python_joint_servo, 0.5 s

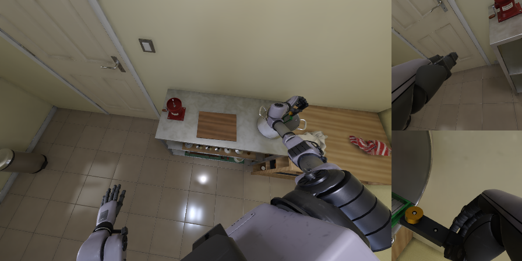R joints -3 42 46 -40 -61 38, 226 -826 277, -68 -68 -27, 71 -70 -4, 19, tips 15 29 124, 22 63 125, 5 63 125, -12 62 122, -31 61 109. L joints -38 32 130 16 -51 14, 301 341 264, 0 0 -100, -99 15 0, 28, tips 55 -104 74, 30 -143 97, 5 -150 106, -20 -144 97, -44 -120 89. Torso joints 778. Base. Head -32 69. Camera 207 -29 1005, 31 -19 -93, -53 -85 0
right.servo_j([-0.046, 0.726, 0.807, -0.694, -1.056, 0.666])
right.gripper.move(0.019)
right.move_thumb(0.015, 0.029, 0.124)
right.move_index(0.022, 0.063, 0.125)
right.move_middle(0.005, 0.063, 0.125)
right.move_ring(-0.012, 0.062, 0.122)
right.move_little(-0.031, 0.061, 0.109)
left.servo_j([-0.659, 0.554, 2.262, 0.282, -0.894, 0.248])
left.gripper.move(0.028)
left.move_thumb(0.055, -0.104, 0.074)
left.move_index(0.030, -0.143, 0.097)
left.move_middle(0.005, -0.150, 0.106)
left.move_ring(-0.020, -0.144, 0.097)
left.move_little(-0.044, -0.120, 0.089)
torso.move(0.778)
base.move(0.000, 0.000, 0.000)
head.move(-0.557, 1.201)

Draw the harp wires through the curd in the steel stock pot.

right.servo_j([-0.241, 0.778, 0.953, -0.601, -1.103, 0.726])
right.gripper.move(0.005)
right.move_thumb(0.020, 0.078, 0.095)
right.move_index(0.019, 0.033, 0.111)
right.move_middle(0.005, 0.047, 0.118)
right.move_ring(-0.012, 0.054, 0.119)
right.move_little(-0.032, 0.059, 0.109)
left.servo_j([-0.658, 0.551, 2.262, 0.281, -0.896, 0.245])
left.move_index(0.030, -0.144, 0.096)
left.move_middle(0.005, -0.153, 0.102)
left.move_ring(-0.021, -0.144, 0.097)
left.move_little(-0.045, -0.122, 0.085)
